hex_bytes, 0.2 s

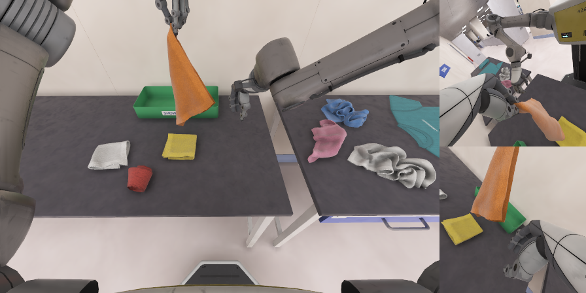R 65 355 466, -3 100 -1, -34 0 94, 34, tips 14 25 134, 25 76 135, 7 76 136, -12 77 132. L -132 132 570, 0 100 -1, -94 0 34, 0, tips 18 -50 134, 27 -59 137, 7 -47 132, -11 -51 131. Base. Head 0 49. Camera 605, 0 75 66, 100 0 0

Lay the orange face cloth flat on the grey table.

7347E47CA8068C780DAB18008008008008008008008008008008008007FE7F97FF800800800FFF800800800800800800800800800800800800800800800800800
